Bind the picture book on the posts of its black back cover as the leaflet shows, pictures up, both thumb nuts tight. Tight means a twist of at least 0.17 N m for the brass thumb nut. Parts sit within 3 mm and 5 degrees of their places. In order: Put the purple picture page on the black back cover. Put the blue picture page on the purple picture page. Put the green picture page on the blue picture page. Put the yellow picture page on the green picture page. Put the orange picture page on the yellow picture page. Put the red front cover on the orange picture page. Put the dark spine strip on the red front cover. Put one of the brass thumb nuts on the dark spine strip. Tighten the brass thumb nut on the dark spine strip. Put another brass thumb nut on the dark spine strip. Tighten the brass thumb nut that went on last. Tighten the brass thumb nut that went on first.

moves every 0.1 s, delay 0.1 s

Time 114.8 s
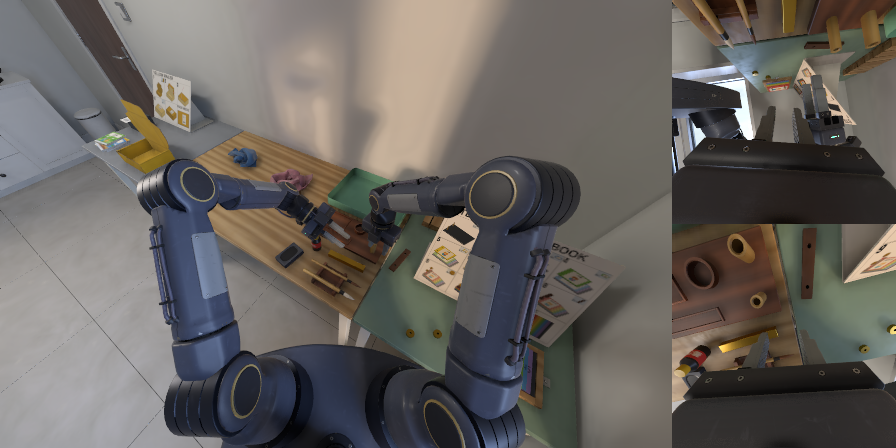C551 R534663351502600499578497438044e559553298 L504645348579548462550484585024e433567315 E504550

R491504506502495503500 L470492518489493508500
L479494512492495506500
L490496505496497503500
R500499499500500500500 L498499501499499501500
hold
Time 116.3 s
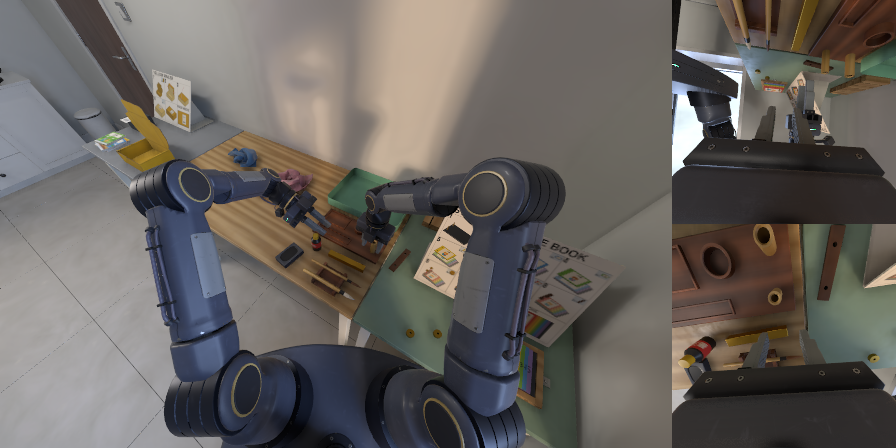C551 R532664353500600500581500442044e559555299 L494642354578550462544500590024e432567315 E504550

hold
B499500499
B493499489
B483498472
B475497458
B473497454
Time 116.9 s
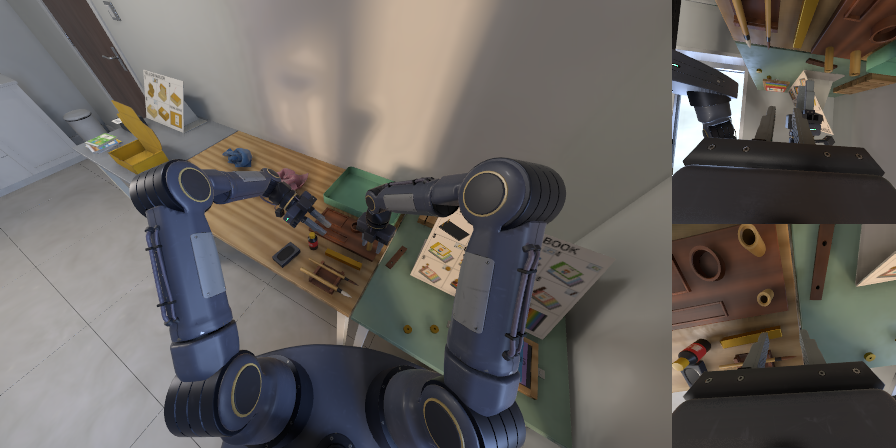C551 R532665352500600500581500442044e561554295 L494642354578550462544500590024e434567313 E504550

B478498463
B488499481
R499501502
L499501501
hold
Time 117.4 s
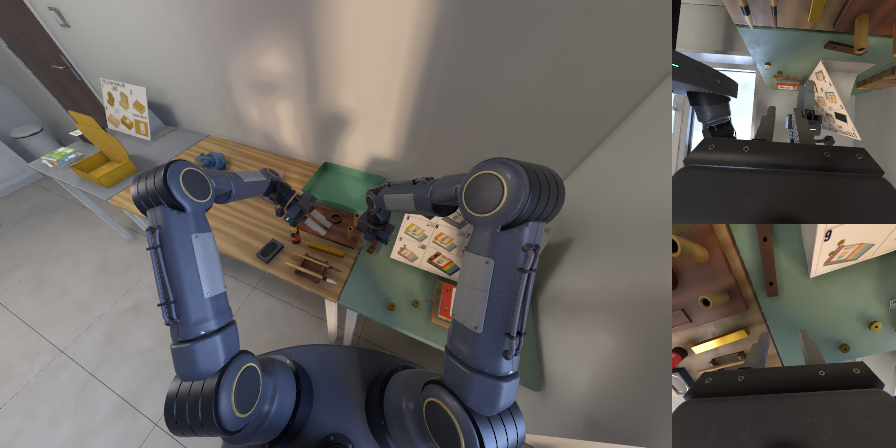C551 R532665353500600500581500442044e559555300 L494642355578550462544500590024e433567315 E504550

hold
hold
hold
hold
R505501509
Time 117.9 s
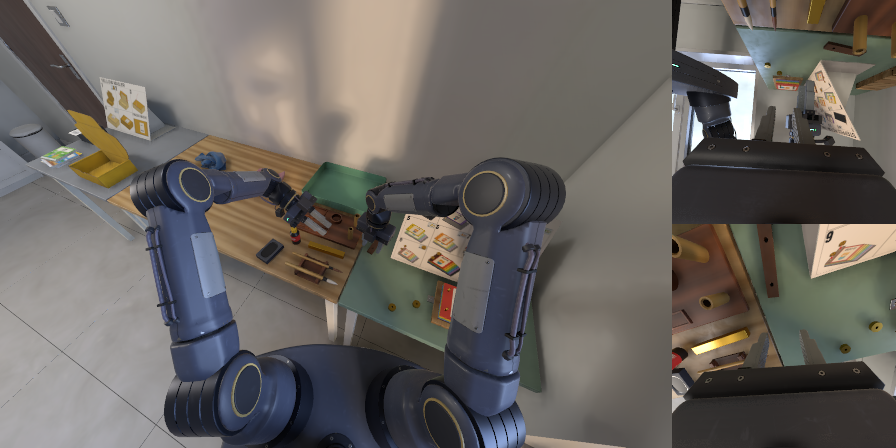C551 R532664353500600500581500442044e559555299 L494642354578550462544500590024e432567315 E504550

R511503521
R518507536
R522511545
R519523540
R514534528
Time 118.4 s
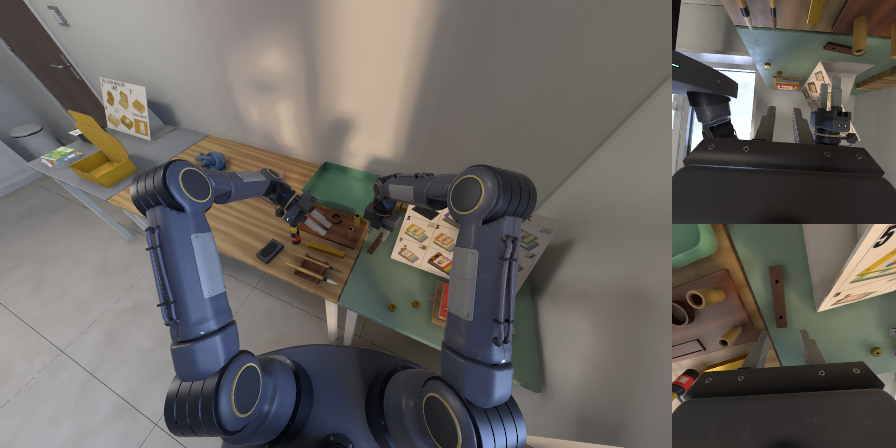C551 R541671372500600500581500442044e561567310 L494642354578550462544500590024e432567315 E504550

R508534515
R502526504
R500514499
hold
R500500498500500500500
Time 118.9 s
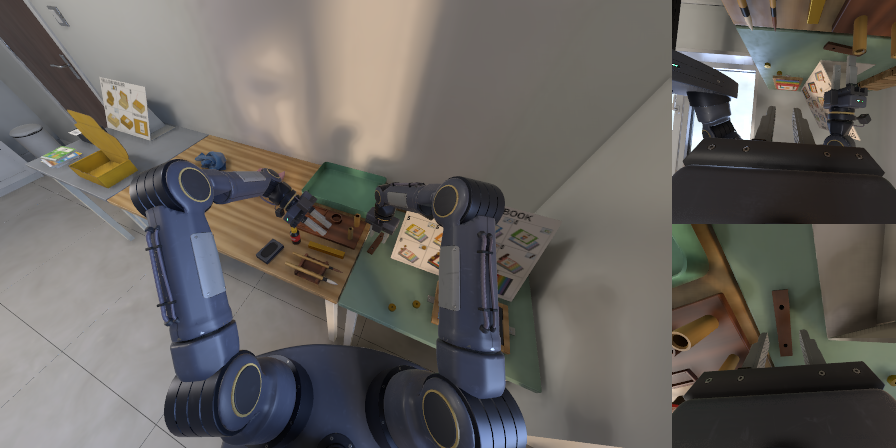C551 R543682376500600500581500442044e561576316 L494642354578550462544500590024e432567315 E504550

hold
R500499499
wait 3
R500508500
R501517500
R502520500
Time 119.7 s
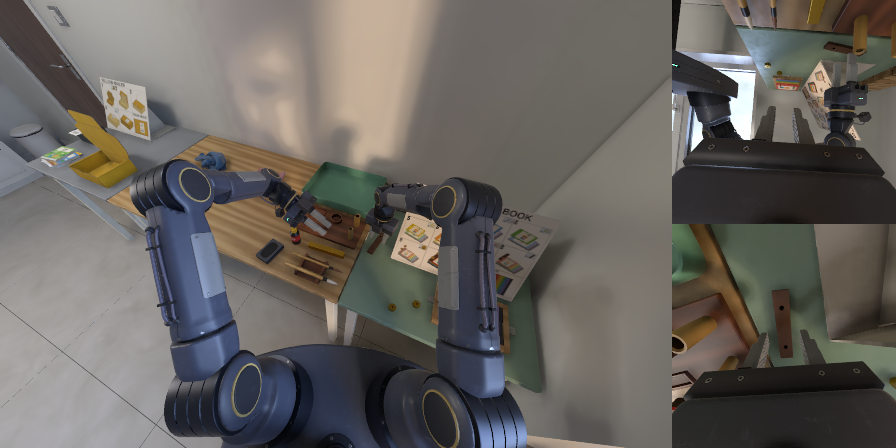C551 R543686376500600500581500442044e560578317 L494642354578550462544500590024e432567315 E504550

R501518501
R501510500500499500500
R501503499
hold
R500499499501500500460
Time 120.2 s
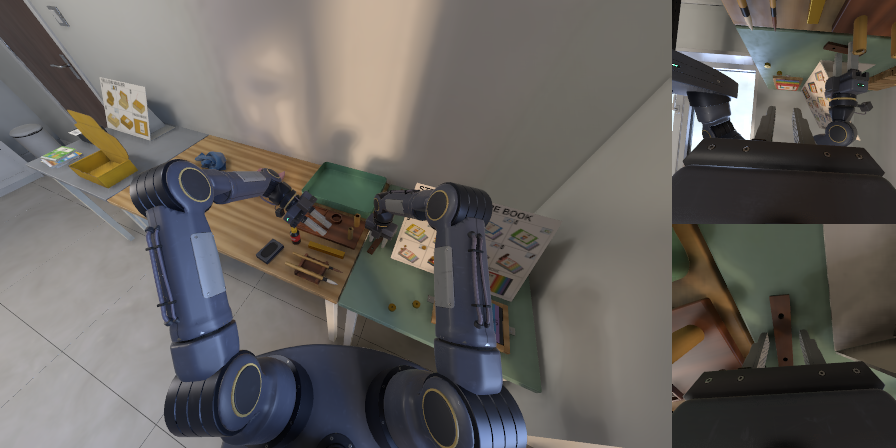C551 R543692376500600500582500442044e560582319 L494642354578550462544500590024e432567315 E504550

R500499499500500500460
R500499499500500500460
hold
R500499499500500500471
hold
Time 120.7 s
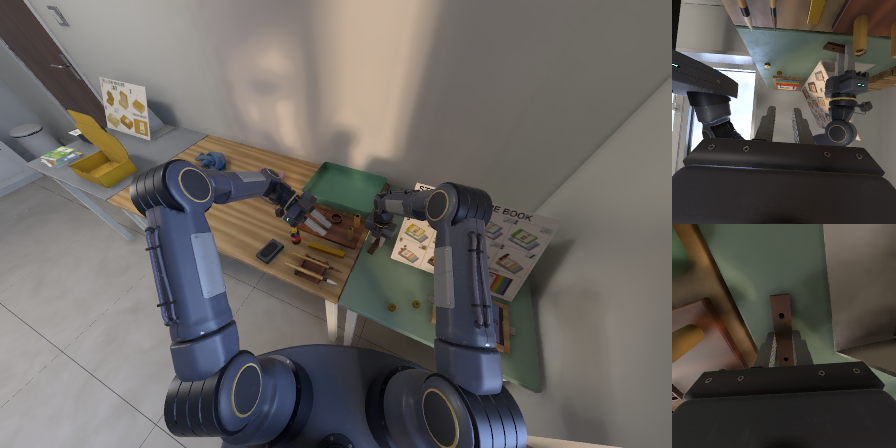C551 R543691376500600500582500442023e560581319 L494642354578550462544500590024e432567315 E504550

hold
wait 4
R499489496
R496479489
R490474473500497500500
R485474457500493500500
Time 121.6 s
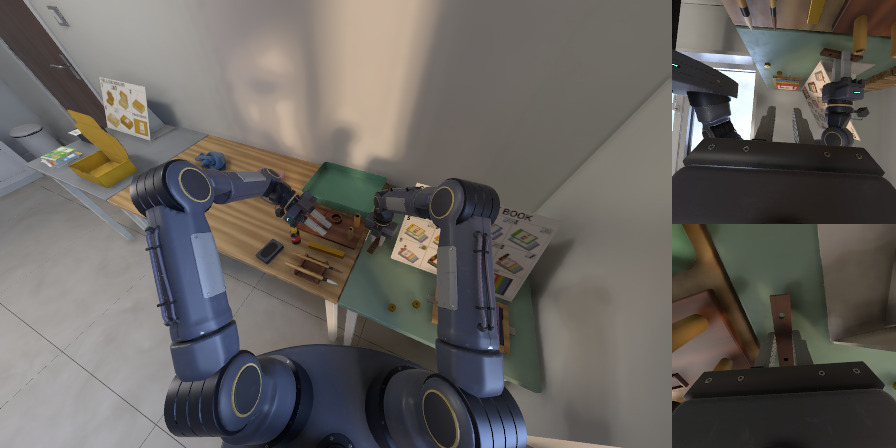C551 R541684370500600500583500444023e560573314 L494642354578550462544500590024e432567315 E504550

R489474446500492500500e505461472
R499476442500492500500
R520481446500494500500
R539488454499496500500
R550492460499497500500
